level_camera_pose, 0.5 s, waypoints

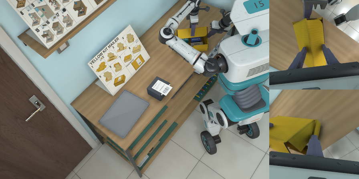R 343 1317 1279, -40 86 31, 91 40 7, 0. L 217 1230 1259, -1 100 5, 0 5 -100, 60. Base. Camera 1400, -13 83 54, 99 15 0
R586829570460586531591540507000 L554807565499600505500505400060 B500500500

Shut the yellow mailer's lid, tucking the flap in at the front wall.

R586831570462587532592538507000 L554817562500595530500530405052
